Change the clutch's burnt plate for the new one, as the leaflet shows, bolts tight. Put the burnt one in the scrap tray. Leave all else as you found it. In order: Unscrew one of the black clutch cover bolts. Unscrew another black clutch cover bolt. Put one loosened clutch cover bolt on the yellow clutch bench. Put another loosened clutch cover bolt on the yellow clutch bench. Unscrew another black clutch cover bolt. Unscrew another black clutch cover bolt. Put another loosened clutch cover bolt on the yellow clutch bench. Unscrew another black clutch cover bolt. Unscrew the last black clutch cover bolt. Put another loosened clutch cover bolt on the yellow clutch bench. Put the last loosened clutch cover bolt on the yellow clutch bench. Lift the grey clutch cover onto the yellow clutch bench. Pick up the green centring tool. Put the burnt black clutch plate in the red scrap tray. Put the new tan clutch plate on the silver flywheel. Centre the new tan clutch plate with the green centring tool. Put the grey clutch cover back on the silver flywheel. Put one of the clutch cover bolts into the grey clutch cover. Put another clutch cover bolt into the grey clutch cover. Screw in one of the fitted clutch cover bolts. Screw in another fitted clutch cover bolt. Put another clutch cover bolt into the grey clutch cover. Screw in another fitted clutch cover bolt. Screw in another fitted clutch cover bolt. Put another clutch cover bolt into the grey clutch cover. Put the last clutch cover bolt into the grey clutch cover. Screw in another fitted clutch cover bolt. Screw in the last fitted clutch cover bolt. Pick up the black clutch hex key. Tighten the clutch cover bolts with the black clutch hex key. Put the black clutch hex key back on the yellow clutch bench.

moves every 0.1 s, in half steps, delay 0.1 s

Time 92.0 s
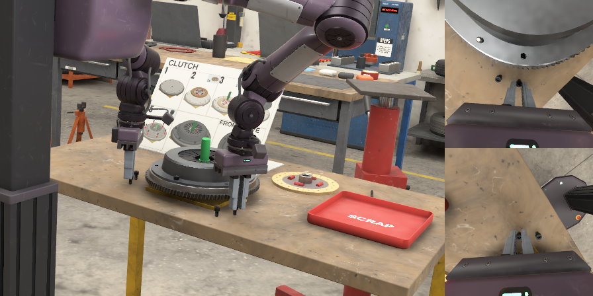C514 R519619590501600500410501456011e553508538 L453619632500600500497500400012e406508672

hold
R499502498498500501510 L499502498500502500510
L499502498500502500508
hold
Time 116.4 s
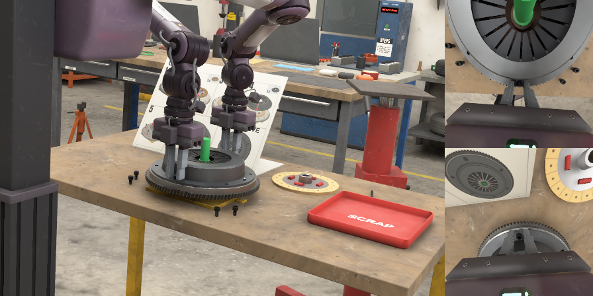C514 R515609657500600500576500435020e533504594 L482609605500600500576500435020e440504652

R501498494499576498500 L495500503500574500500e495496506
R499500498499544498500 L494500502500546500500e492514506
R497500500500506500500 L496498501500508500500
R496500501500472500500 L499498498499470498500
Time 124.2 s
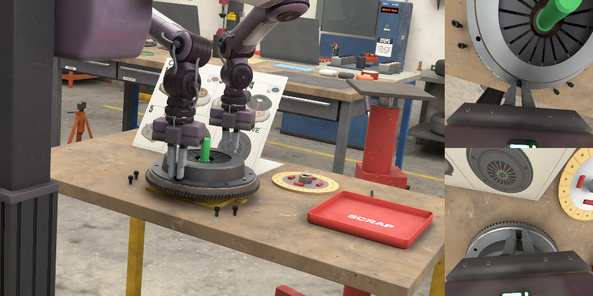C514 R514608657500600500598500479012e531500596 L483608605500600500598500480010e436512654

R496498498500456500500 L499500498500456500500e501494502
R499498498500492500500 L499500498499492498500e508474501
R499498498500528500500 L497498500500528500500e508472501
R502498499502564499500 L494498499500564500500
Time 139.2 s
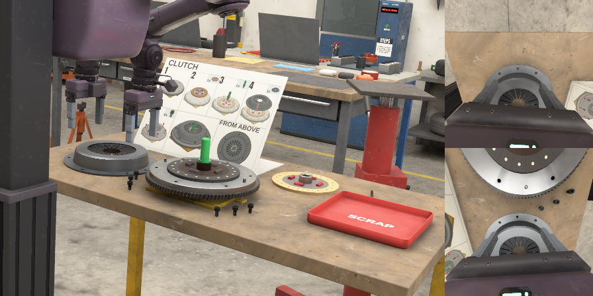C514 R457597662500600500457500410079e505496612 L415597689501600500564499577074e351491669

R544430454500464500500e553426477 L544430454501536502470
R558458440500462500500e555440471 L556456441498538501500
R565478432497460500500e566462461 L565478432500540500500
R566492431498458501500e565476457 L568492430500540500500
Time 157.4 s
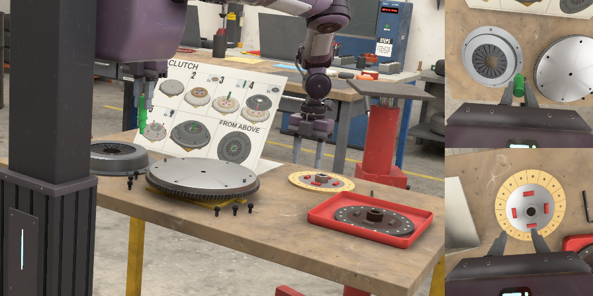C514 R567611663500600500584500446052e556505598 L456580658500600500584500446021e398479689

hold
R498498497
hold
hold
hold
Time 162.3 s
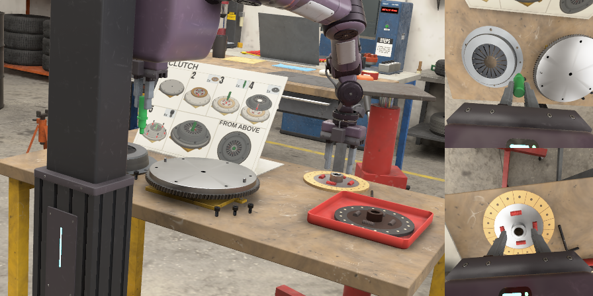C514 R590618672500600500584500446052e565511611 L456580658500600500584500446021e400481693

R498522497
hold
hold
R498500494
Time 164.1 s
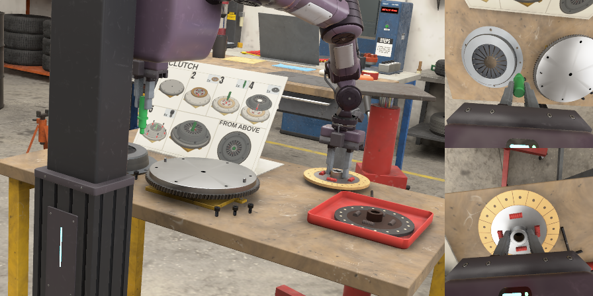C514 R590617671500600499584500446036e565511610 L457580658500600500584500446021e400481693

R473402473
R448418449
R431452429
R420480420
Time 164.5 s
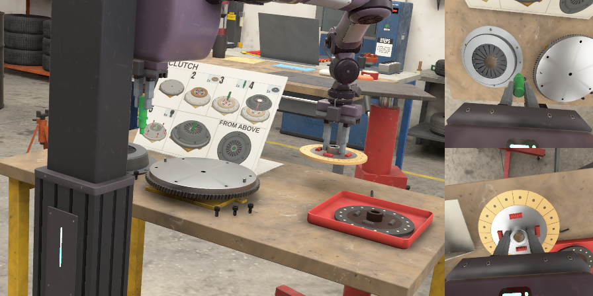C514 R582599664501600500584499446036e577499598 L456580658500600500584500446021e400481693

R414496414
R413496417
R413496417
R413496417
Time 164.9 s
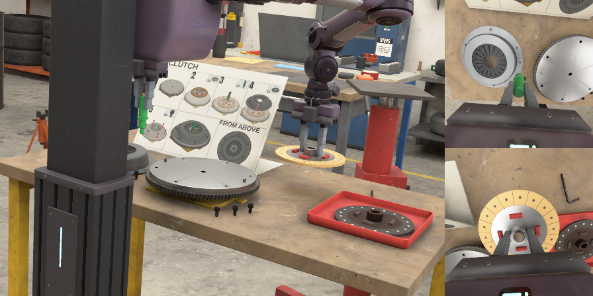C514 R564598646501600500584500446036e584498583 L457580658500600500584500446021e400481693

R408496421
R401496431e500506497
R393496447e493508525
R387494466e483516552
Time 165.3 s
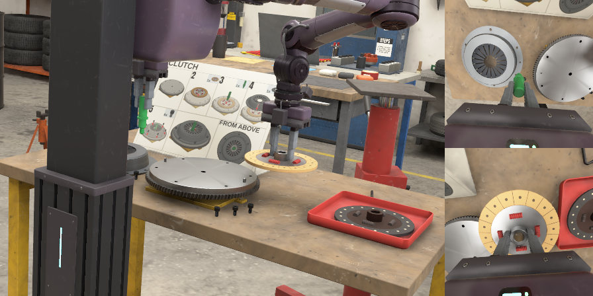C514 R543598630500600500584500446036e585500577 L457580657500600500584500446021e400481693

R383494485e468518579
R380496498e453500605
R381496506e439492613
R385498508e425494608
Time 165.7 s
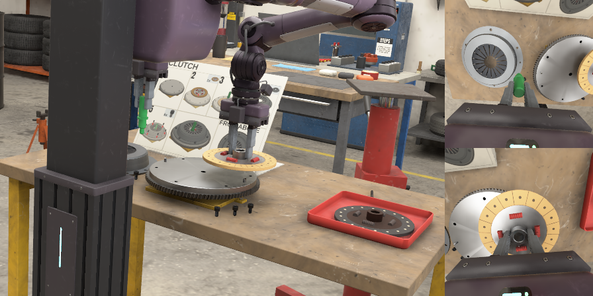C514 R513599629500600500584500446036e575502601 L457580658500600500584500446021e400481693

R407514508e427498587
R437530506e445512554
R471530501e475520520
R495522496e492516503
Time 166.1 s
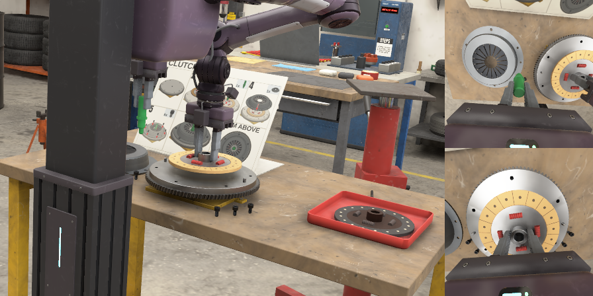C514 R498605631500600500584499446036e563505614 L456580658500600500584500446021e400481693

R502510496e499508498 L502498496
hold
hold
hold
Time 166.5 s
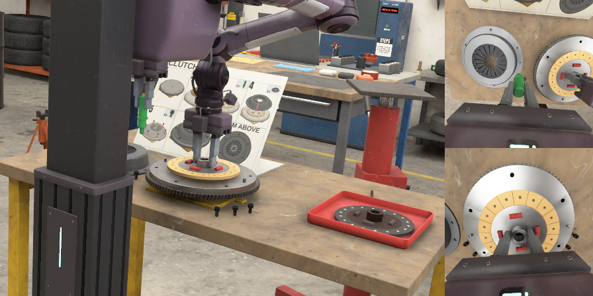C514 R499607630500600500584500446036e563506614 L456580658500600500584500446021e400481693

R500498497
R502502499
R502504499
R500504500
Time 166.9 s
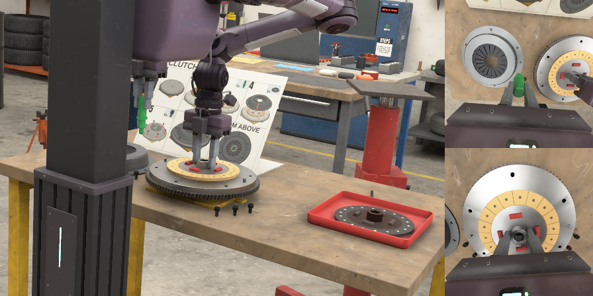C514 R499608631500600500584500446036e563507614 L456580658500600500584500446021e400481693

hold
R500496497
hold
hold
R500500497500500500516
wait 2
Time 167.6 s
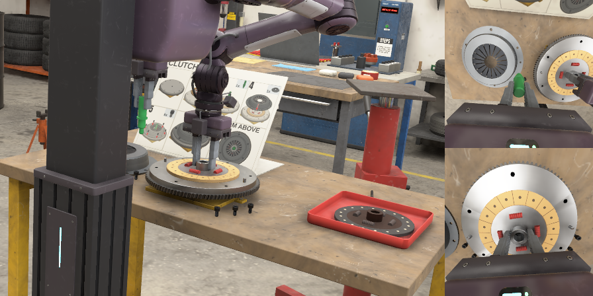C514 R498608631500600500584500446036e563507614 L456580658500600500584500446021e400481693

hold
hold
hold
R500492497
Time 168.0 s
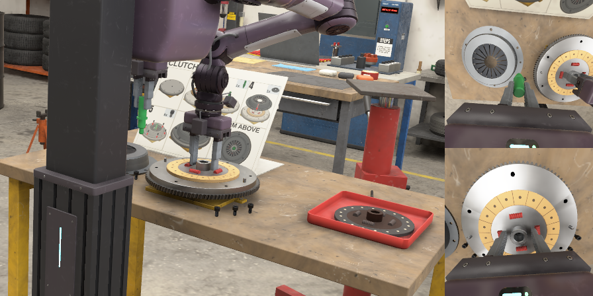C514 R498608631500600500584500446052e563507614 L456580658500600500584500446021e400481693

R500478497
R505454496 L509498491
R514428492e519448492 L522498482
R538430485e530420481 L545498470
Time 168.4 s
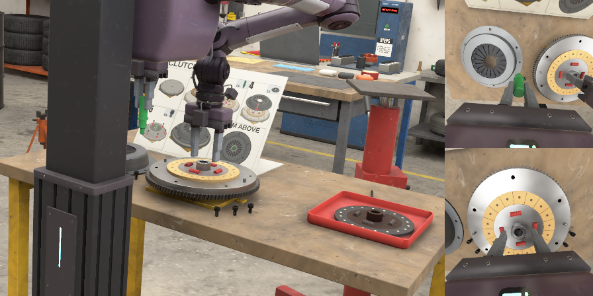C514 R500598630500600500584500446052e565501613 L458580656500600500584500446021e404481694

R571454476e551430451 L570498457
R595472468500500500500 L588498444
R603482465 L598498437
R603486465e563492386 L597498436
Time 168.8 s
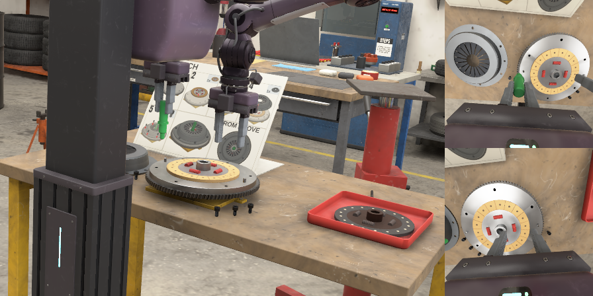C514 R516591625500600500584500446052e575490603 L473580647500600500584500446021e424481695

R600486468e551492382 L593498438
R595486468e538484384 L585504444
R589488470 L573514450
R574490476 L550522467
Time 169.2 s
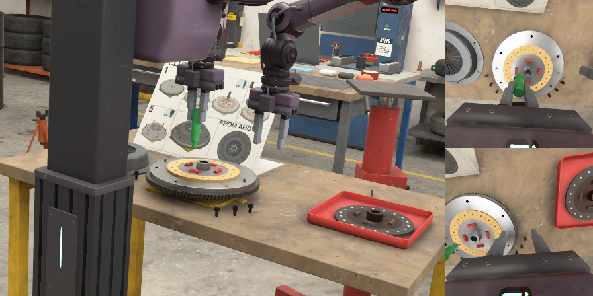C514 R541588617500600500584501446052e587487570 L496582632500600500584500446021e455484686

R550492484 L521526488
R525494494 L502520499
R506498498 L494508502
hold
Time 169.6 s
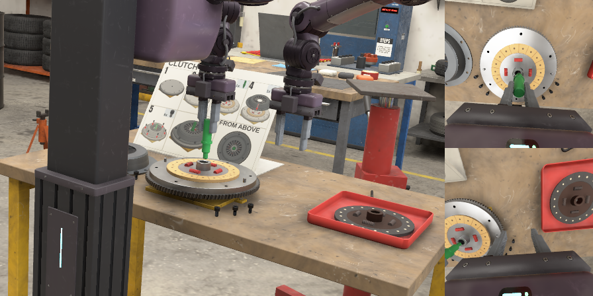C514 R548587615500600500584500446052e588487561 L499586630500600500584500446021e459487684

hold
R499498498
hold
hold
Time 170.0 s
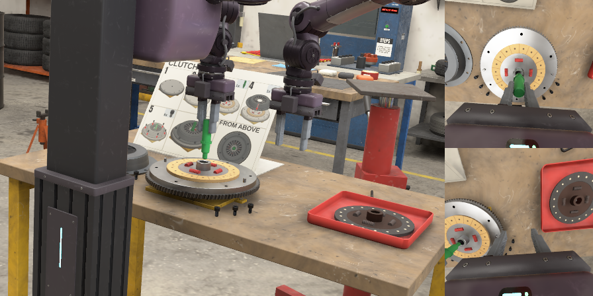C514 R548587614500600500584500446052e588487561 L499586630500600500584500446021e459487684

R497498502
hold
R497498502
hold
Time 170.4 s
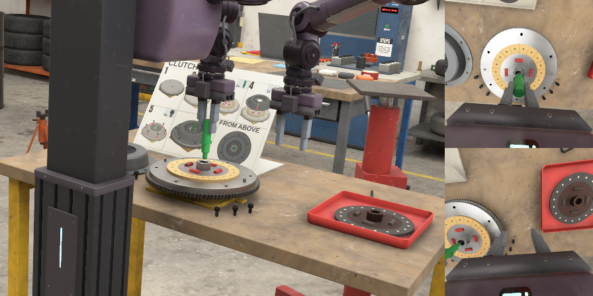C514 R548587615500600500584500446052e588487561 L499586631500600500584500446021e459487684

hold
L499506498
L498514497
L496520498
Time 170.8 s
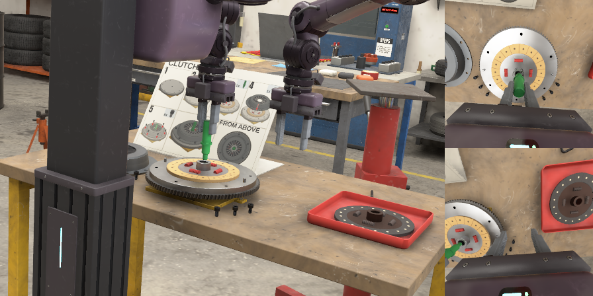C514 R548587615500600500584500446052e588487562 L499587630500600500584500446021e459488684

L497522500
L497524500
L497524500
L497524500e506510498
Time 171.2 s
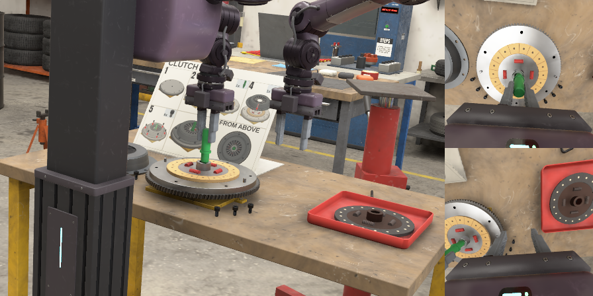C514 R548587615500600500584500446052e588487562 L498592630500600500584500446021e460491684

L499524498e506510498
L499520498e504508499
L499514498e502508499
L499506498
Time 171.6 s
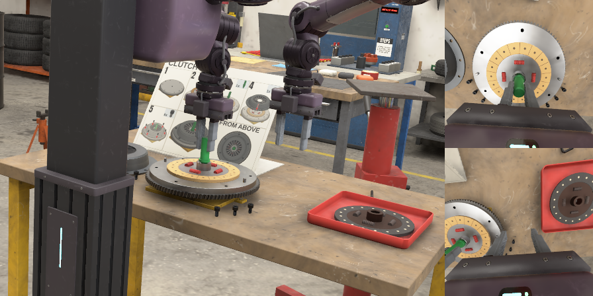C514 R548587615500600500584500446052e588487562 L498598630500600500584500446021e461493683

hold
hold
hold
R494486505 L499502498499500498529
R483474514500500500540 L499500498
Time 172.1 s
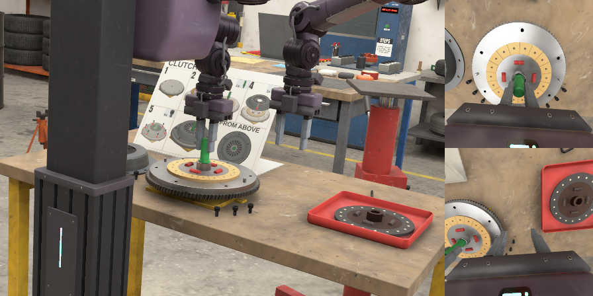C514 R548587615500600500584500446052e588487562 L498598630500600500584500446021e461494683

R462478537500500500540 L499482498
R443486561500500500540 L497460502500500500540
R429492573500500500540e472490616 L484436522500500500540
R423496578500500500540 L467426543500500500540
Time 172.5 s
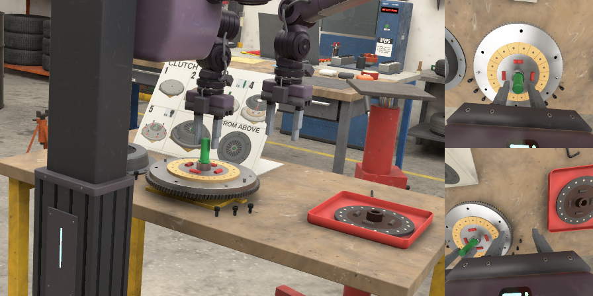C514 R541583623500600500584500446065e586485574 L499594630500600500584500446046e460491684

R421498579500500500531 L447450570500500500540
R423498578 L434482589500502500535
R426498578 L430498597
R427498577e437502584 L431500599e378484522
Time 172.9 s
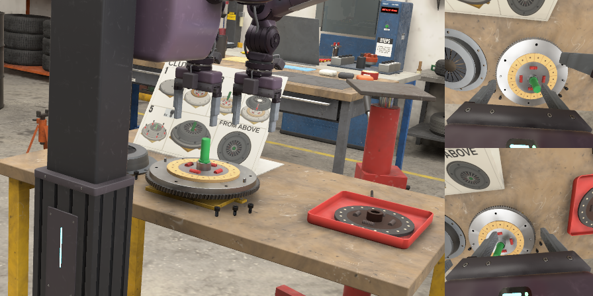C514 R523583644500600500584500446100e573485604 L487583648500600500584500445110e435482694

R427498577 L431500599e379484510
R427496577 L430498597e384490500
R428498574e417490567 L430498597e390496491
R429500576e410488560 L431500599e401500485
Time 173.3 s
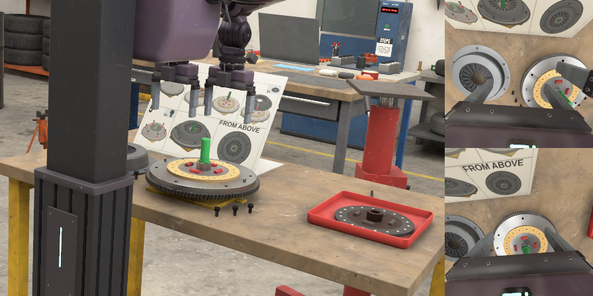C514 R507583662500600499584500446110e557484621 L472583671501600500584499445110e408480695

R432498573e411500551 L432500598
R438498564 L432498598e422520477
R455498547 L436496596e432524477
R474498529 L440498588e452514481
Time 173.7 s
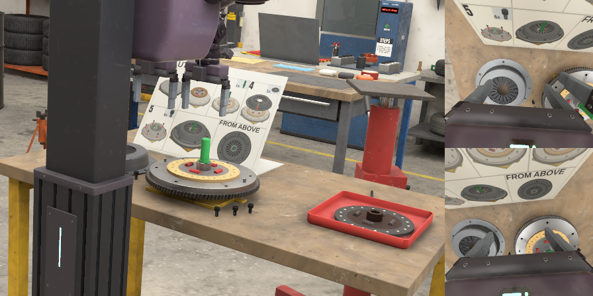C514 R492583678500600499584500446110e539485630 L457583694500600499584499445110e389483690

R488498511 L456498566
L472498540
L487498519
hold
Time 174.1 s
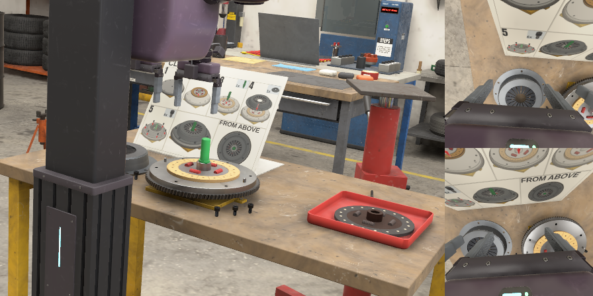C514 R490583681500600500584500446110e537485631 L448583708500600500584499445110e384483687

hold
hold
hold
hold
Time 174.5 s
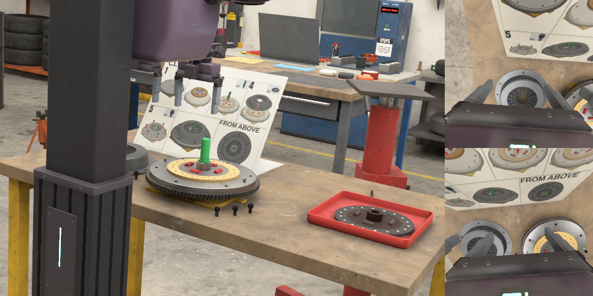C514 R490583681500600500584500446110e537485631 L448583708500600500584500445110e384483687

R504500495 L501496494
hold
hold
hold
B499500500
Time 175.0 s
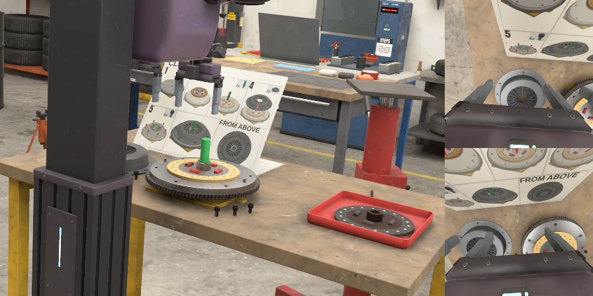C514 R490583681500600500584500446110e538485631 L448583708500600500584500445110e384483687

B492504500
L500498497 B480511500
B467518500
B458523501
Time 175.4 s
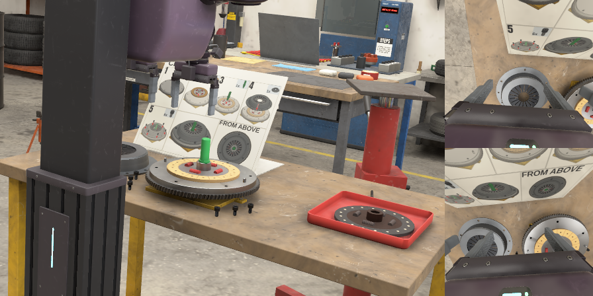C514 R483584677499600500584500446110e530485626 L441583704500600500584500445110e375484683

B453526501
B453526501
B458523501
B468518501
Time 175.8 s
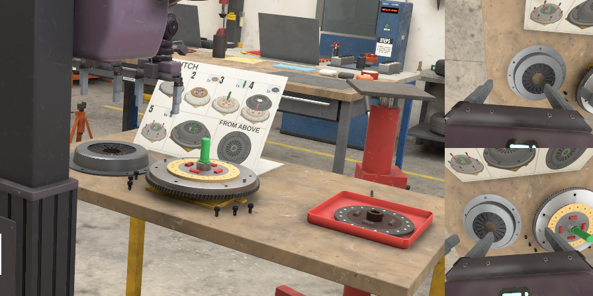C514 R462583666500600500584500446110e513485618 L420583693501600500584499446110e359484674

B481511500
hold
hold
hold
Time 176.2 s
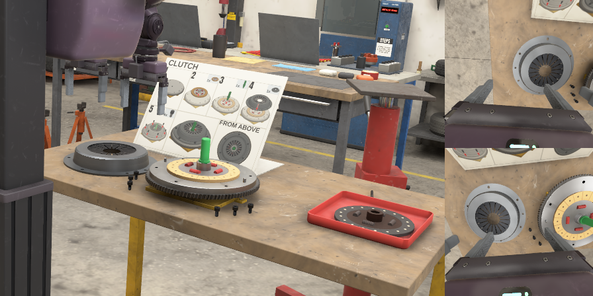C514 R457583663500600500584500446110e504485613 L414583690500600500584500446110e351483670

hold
R491494491502500499500
hold
hold
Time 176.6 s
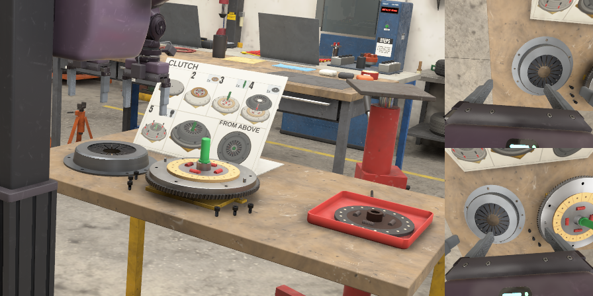C514 R457583663500600500584500446110e504485613 L414583690500600500584500446110e350483669

hold
hold
hold
R499508496500512500500 L499506496500488500500
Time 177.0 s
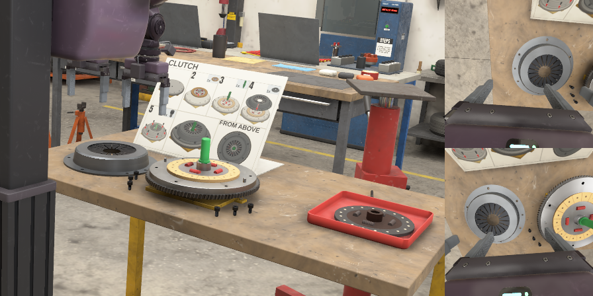C514 R457583663500600500584500446110e504485613 L415583690500600500584500446110e350483669

R497518495500526500500 L498518497500474500500
R498528497500544500500 L499530498500456500500
R502536499500562500500 L502536499500438500500
R503540498500574500500 L502538496500426500500
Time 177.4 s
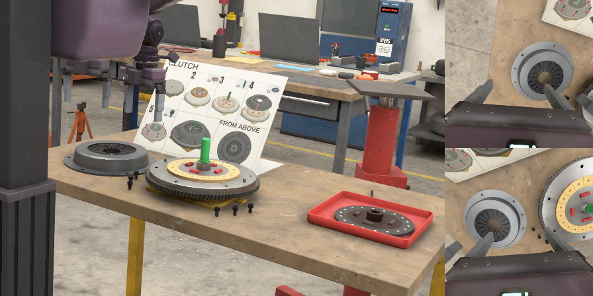C514 R456589663500600500562500422110e504492613 L414590690500600500597500476110e351487670

R502538496502578499500 L502536496502424499500
R499536496502578499500 L500536497500424500500
R499536496501578502500 L499534498500422500500
R500538497501576502500 L500536497500422500500
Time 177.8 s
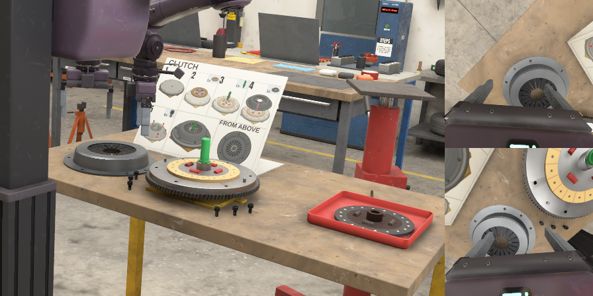C514 R456597663500600500514500401110e504500613 L414597690500600500596500528110e352491671

R502538499500576500500 L500538497501424502500
R500538497500572500500 L502538496501428502500
R499538496500562500500e486528498 L500536497502438499500
R499530496500540500500e488522497 L500530497502460499500
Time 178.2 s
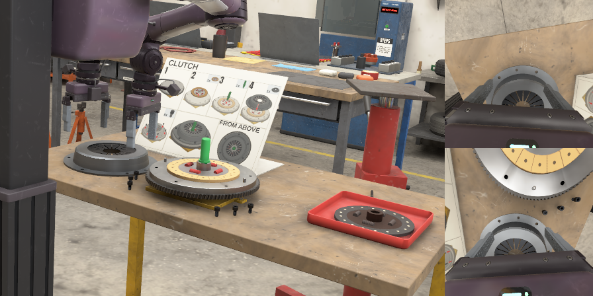C514 R456606663500600500458500409110e503510612 L414606690500600500566500575110e354496672

R500520497500520500500e490516497 L500520497500480500500
R500510497 L500510497500492500500
R500502497
hold
